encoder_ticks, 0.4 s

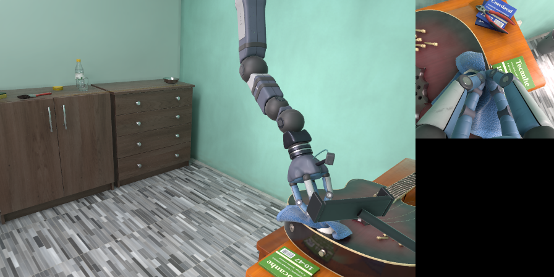R joints 10 10 64 -3 -34 133, 492 -72 870, 64 -7 -77, -61 -65 -45, 0, tips 0 -5 148, 9 1 148, 4 10 148, -8 0 150. Torso joints 571. Base. Camera 941 -654 1282, -83 46 -32, 47 88 5
2165,2158,2775,2010,1666,3562,0,0,-5,148,9,1,148,4,10,148,-8,0,150,571,0,0,2048

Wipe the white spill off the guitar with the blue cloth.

2164,2163,2760,2011,1676,3562,0,0,29,122,-35,0,109,0,-34,111,38,0,108,571,0,0,2048
